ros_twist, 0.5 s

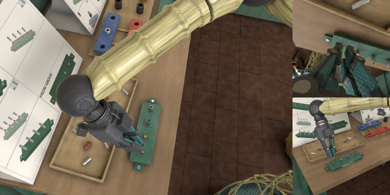R 664 180 69, -51 -17 -84, 33 -94 0, 9. Camera 555 418 755, 19 -47 -86, -86 -50 9

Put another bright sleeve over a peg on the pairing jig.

twist: {linear: {x: 0.000, y: 0.000, z: -0.007}, angular: {x: 0.00, y: 0.00, z: 0.00}}
gripper: {position: 0.000}
